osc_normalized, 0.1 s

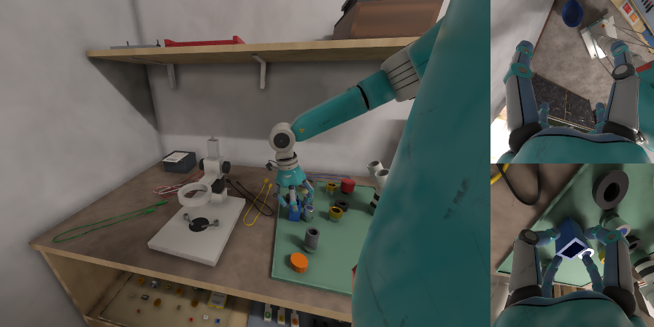R 289 -535 63, -23 -12 -97, -87 -42 26, 52, tips 0 -32 123, 32 0 123, 0 33 123, -33 0 123. L 373 302 546, -5 0 -100, 28 -96 -2, 126, tips 0 73 123, 73 0 123, 0 -73 123, -73 0 123. Base. Head -53 24. Camera 132 -74 402, 55 -73 -41, -80 -61 0

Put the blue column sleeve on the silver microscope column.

[0.002, 0.000, -0.003, 0.000, 0.000, 0.000, 0.32, 0.000, 0.000, 0.000, 0.000, 0.000, 0.000, 0.000, 0.000, 0.000, 0.000, 0.000, 0.000, 0.000, 0.000, 0.000, 0.000, 0.000, 0.000, -1.00, 0.000, 0.000, 0.000, 0.000, 0.000, 0.000, 0.000, 0.000, 0.000, 0.000, 0.000, 0.000, 0.000, 0.000, 0.000, 0.000, 0.000]
